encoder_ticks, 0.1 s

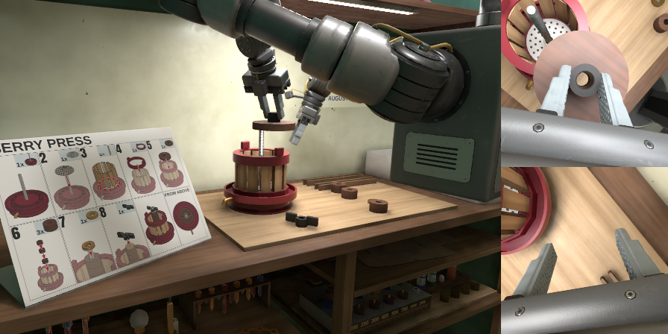R joints 107 18 -113 71 -53 22 -80, 689 -115 990, 22 34 -91, 79 -62 -5, 68. L joints 120 38 -100 113 -58 20 -75, 517 133 1099, 17 -45 -87, -94 -35 0, 31. Torso joints 693. Base. Camera -278 831 1169, 77 -60 -20, -61 -79 2
3268,2250,764,2851,1443,2296,1137,68,3412,2484,913,3336,1383,2273,1198,31,693,0,0,2048

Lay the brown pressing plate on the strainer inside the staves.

3272,2283,756,2875,1403,2258,1195,73,3419,2458,916,3287,1376,2294,1182,0,693,0,0,2048
